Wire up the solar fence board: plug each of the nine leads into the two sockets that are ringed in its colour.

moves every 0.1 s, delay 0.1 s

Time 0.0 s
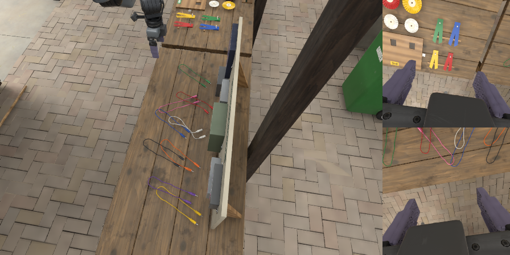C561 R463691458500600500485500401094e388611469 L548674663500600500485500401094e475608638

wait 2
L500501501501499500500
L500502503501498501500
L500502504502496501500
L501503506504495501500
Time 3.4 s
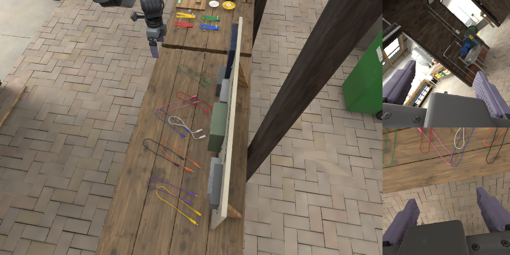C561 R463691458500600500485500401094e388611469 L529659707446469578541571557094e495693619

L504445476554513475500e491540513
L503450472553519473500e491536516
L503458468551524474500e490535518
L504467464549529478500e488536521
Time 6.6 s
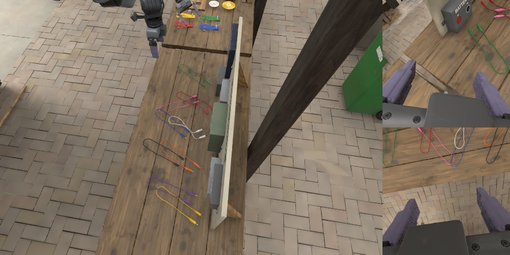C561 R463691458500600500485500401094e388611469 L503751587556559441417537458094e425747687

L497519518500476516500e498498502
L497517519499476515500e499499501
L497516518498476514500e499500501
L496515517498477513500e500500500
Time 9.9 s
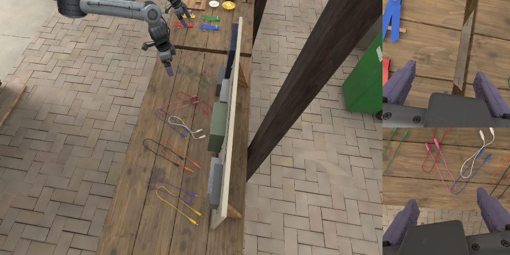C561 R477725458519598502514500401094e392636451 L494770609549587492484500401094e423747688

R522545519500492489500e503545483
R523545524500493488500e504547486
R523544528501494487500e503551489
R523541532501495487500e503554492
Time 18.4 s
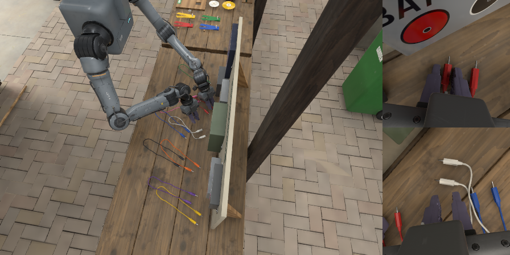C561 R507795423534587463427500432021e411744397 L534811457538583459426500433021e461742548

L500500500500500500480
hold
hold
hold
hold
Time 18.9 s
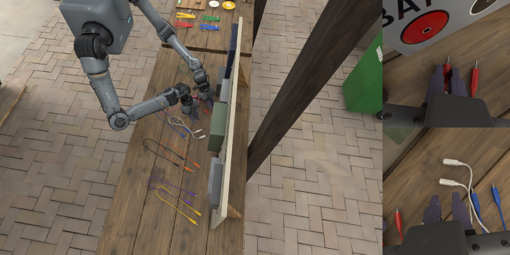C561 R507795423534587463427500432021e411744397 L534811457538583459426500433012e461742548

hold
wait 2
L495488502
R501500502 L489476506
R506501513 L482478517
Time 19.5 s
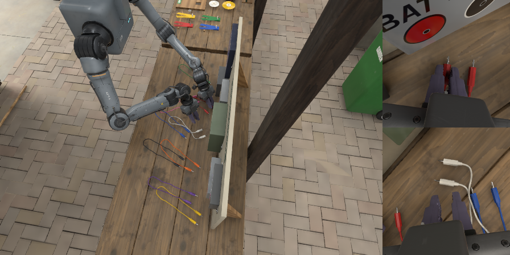C561 R507795423534587463427500432021e411744397 L532805458538583459426500433012e459744552

R513502526 L480484530
R517502536 L490487542
R520502540 L502487547e491503535
R522502541 L508486548
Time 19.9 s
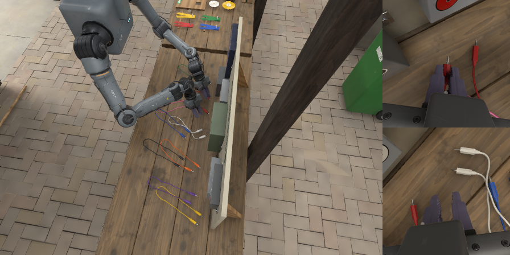C561 R515796439534587463427500432021e423745404 L527798477538583459426500433012e453747567

R521502540 L509486547
R516502533500501500500 L507490539
R511502523 L505492529
R506501511 L502496515
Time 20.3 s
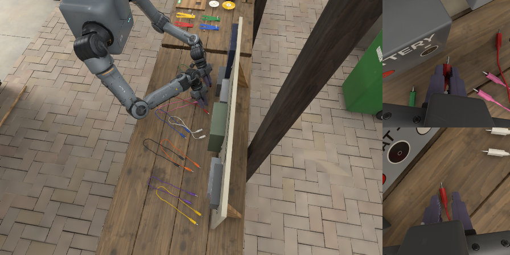C561 R522797452533587463426500433021e434744414 L530793493538583459426500433012e450747577

R501500503
L500500499
hold
hold
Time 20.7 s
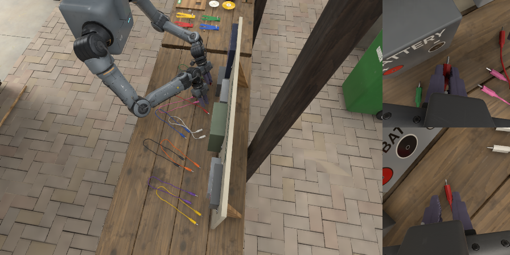C561 R522797453533587463426500433021e435744414 L530793493538583459426500433012e450747578

hold
R503514495500498500500
R506527490500497500500
R505528491500497500500
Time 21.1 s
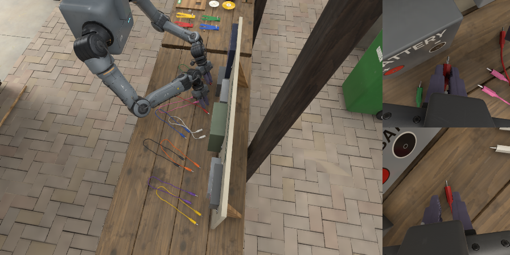C561 R523803450534587463427500431021e434744414 L530793493538583459426500433012e450747577

R503523496
R501517499
R501509500
R501504500
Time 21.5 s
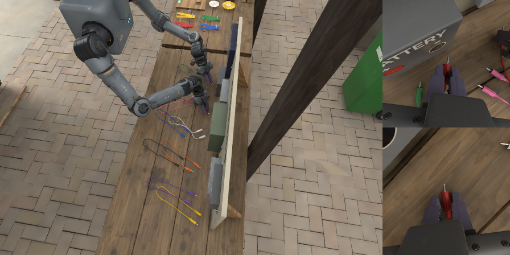C561 R524811449535587464429500430021e435744415 L530793493538583459426500433012e450747577

hold
hold
R500499500500500500479
hold
hold
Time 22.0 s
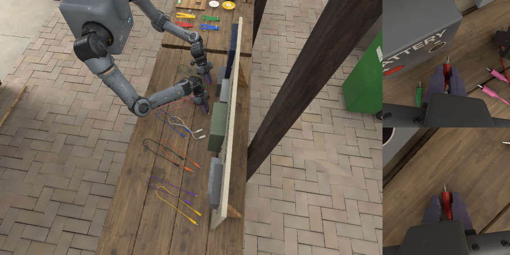C561 R524811449535587464429500430021e435744415 L530793493538583459426500433012e450747577

hold
hold
hold
hold
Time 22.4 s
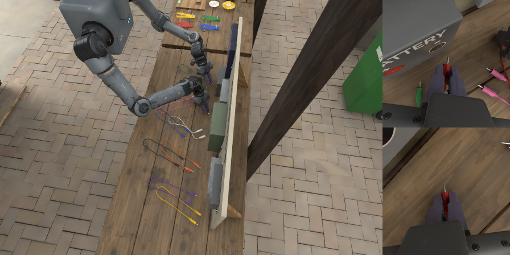C561 R524811449535587464429500430011e435744415 L530793493538583459426500433012e450747577

hold
R497486500500499500500 L498500509500495500500
R494473500500497500500 L497500519500489500500
R493472499500491500500 L495500525500486500500
R493477497500486500500 L494499527500484500500
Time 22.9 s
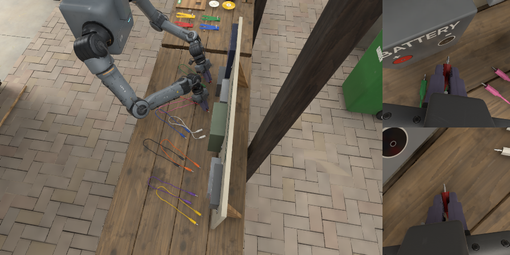C561 R522800449538587468436500423011e432744411 L528793502544583466438500421012e445748582

R495478496500483500500 L494499527500483500500
R495480497500482500500 L494500527500483500500
R495481497500483500500 L495500529500484500500
R495481497500483500500 L495499529500484500500
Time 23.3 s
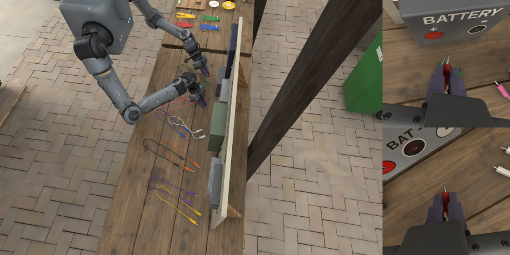C561 R520791448546587480459500409011e423746406 L526793514551583478460500408012e437748589

R494481497500482500500e480507502 L494499528500483500500
R494481497500483500500e480508508 L494499527500484500500
R496484496500486500500 L495500523500487500500
R497489499500489500500 L496500518501490500500
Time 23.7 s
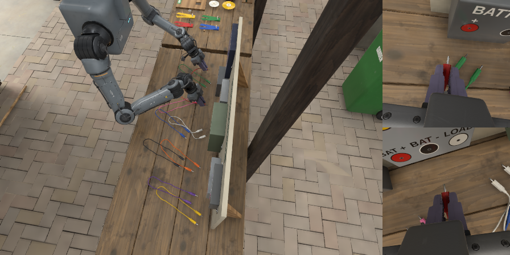C561 R517784446549587490480501402011e414750410 L524793524554583488480499402012e432746596

R498494499 L499500509
L501499502500498500500
R501500499500500500500
hold
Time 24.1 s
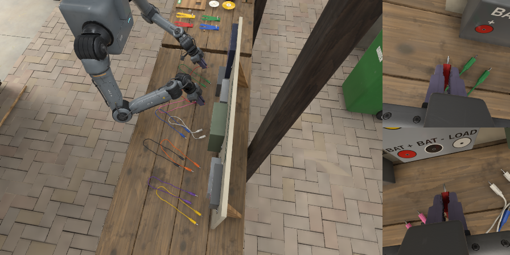C561 R517783446550586492485500401011e412751412 L523792526555583492485500401012e432745597

R500500501
L502502493
L507504481
L512505472
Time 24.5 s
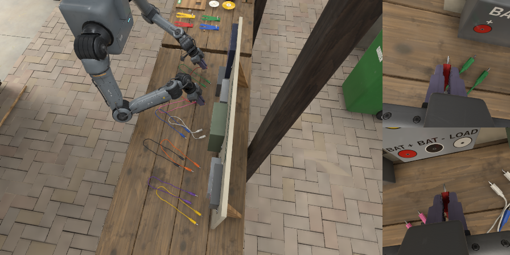C561 R517783446550587492484500401011e412751412 L525794521555583492485500401012e435746595

L515506468
L515505471
L516503480
L515502489
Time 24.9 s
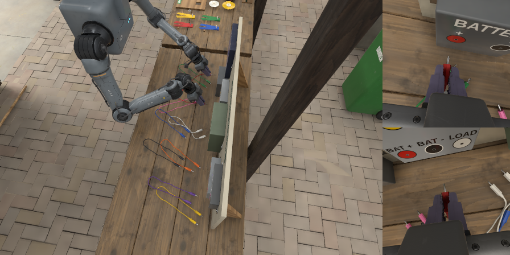C561 R517783446550586492484500401011e412751412 L532796510555583492485500401012e444747585

L513500495
L511499498
L509500499
L507500499
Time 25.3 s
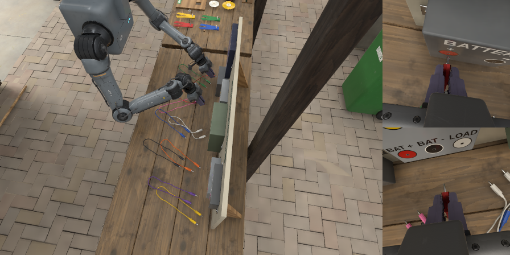C561 R517783446550587492484500401011e412751412 L537796509555583491485500401012e446747582

L507499499
L506499499
hold
hold
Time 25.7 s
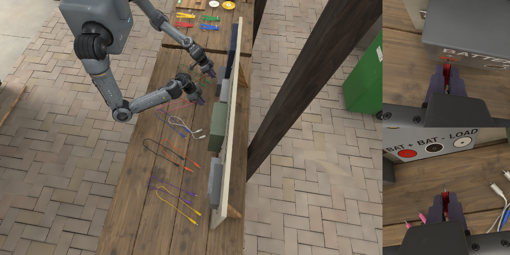C561 R517783446550587493484500401011e412751412 L538796509554583492485500401012e447747580

L507498498500501498500
L511497498
L513496497499500497500
L514495497
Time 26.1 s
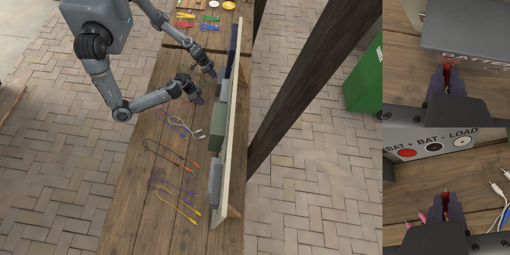C561 R516783446549587493484500401011e412751412 L539796509555583492485501401012e449746580

L515494497
L516494497
L514494497
L513494497498500496500
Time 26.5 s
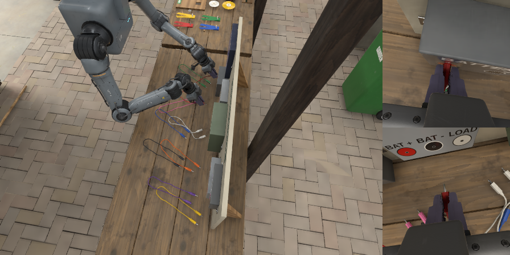C561 R516783446549587493484500401011e412751412 L540796509555583492484501401012e449746579

hold
hold
L507496498499500498500
L503498499499500499500
L500499499
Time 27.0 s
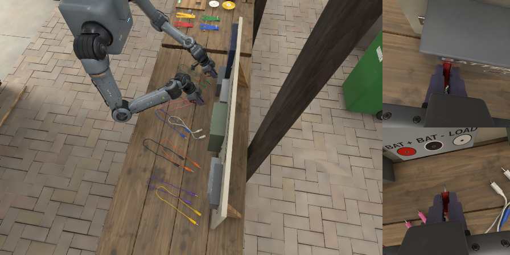C561 R517783446550587493484500401011e412751412 L540796509555583492484501401012e449747579

L499500499
L498500499
hold
hold
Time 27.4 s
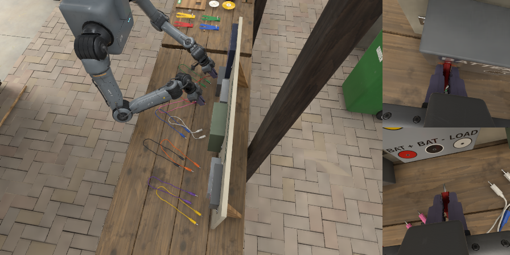C561 R517783446550586493484500401011e412751412 L540796509555583492485500401012e448747580

R508502509 L499500499500500500510
R518505520 L500500499
R523505525
R523506524 L499498500
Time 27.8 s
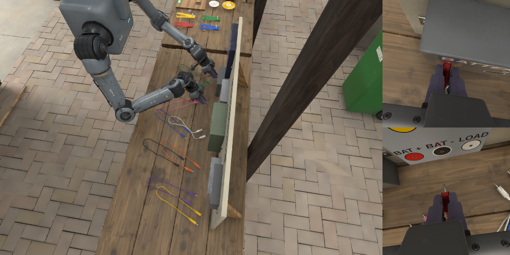C561 R524785453549587492484500401011e421749413 L540796509555583492485500401022e449746580

R523504517 L491490502e496501506
R521502510 L482482505500500501500e489503509
R515501504 L471481511500500503500e476507509
R511500499 L464484516500500504500
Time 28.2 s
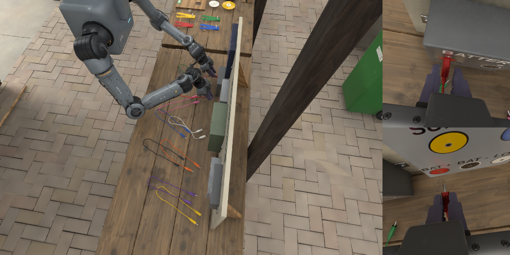C561 R533786458550587492484500401011e430747416 L533789511554584492484500401022e443748583

R508500498 L466488517501500504500
R508499499 L474492513501500504500
R508499499 L487495507
R507499498 L496499502
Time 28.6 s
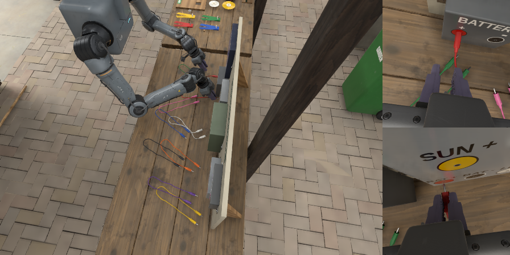C561 R536786458549587492484500401011e433746417 L522785517550586492484500401022e431751583

hold
hold
R502499500
hold
R502498500
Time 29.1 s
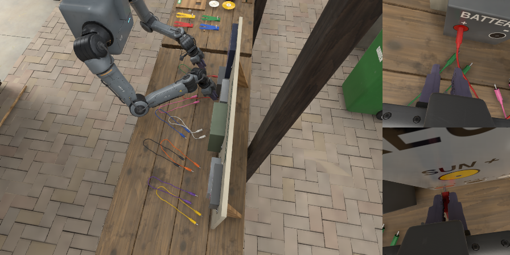C561 R537786458549587492484500401011e433745417 L521785517550587492485500401022e431751583

R506497499500500499500
R510496499500500498500
R511495498
R513494498500500497500
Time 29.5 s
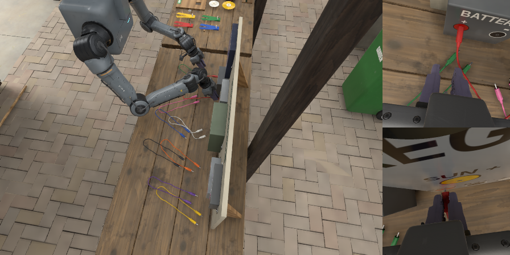C561 R538786457549587492485500401012e435745418 L520785517549587492485500401022e431751583

R514494498
R514493498
R512493498
R513493498500500496500
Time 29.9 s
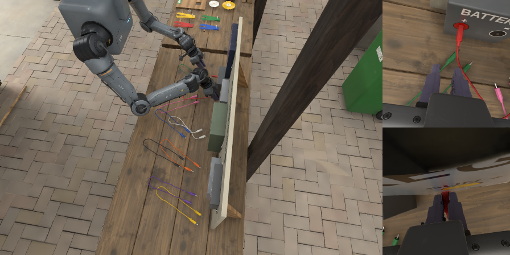C561 R539786457549587492485499401011e436744418 L520785517549587492485500401022e431751583

hold
hold
R507496499501501498500
R503498500
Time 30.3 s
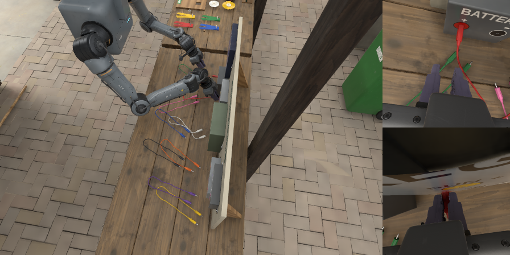C561 R539786457549587492485500401011e435745418 L521785517549587492485500401022e431751583

R500499500500500499500
R499499500
hold
R499499501
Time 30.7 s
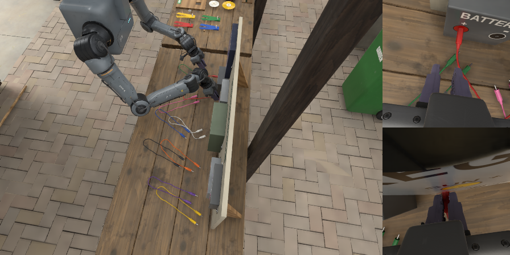C561 R539786457549587492485500401011e435745418 L522785517550586492485500401022e431751583

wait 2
R499499500500500500510
R500499500
hold
R499498500
R492490501
